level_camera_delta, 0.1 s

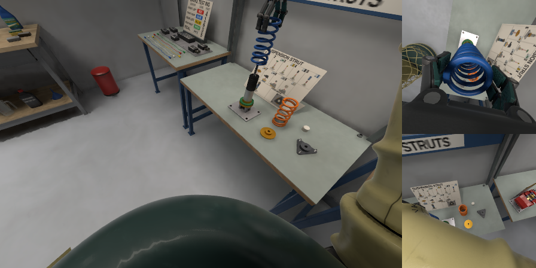R 292 182 752, 3 100 1, 83 -3 55, 82. Base. Camera 660, 0 77 64, 100 0 0

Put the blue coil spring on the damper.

R500532500499500500487 B500500500
